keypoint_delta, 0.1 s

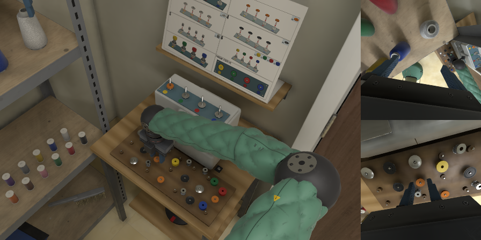R -61 974 620, 0 100 0, 79 0 -61, 32. L -413 455 696, 0 100 0, 100 0 7, 110. Camera 1715, 2 78 63, 100 -2 0

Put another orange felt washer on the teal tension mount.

R499511501 L500500500500500500500500500
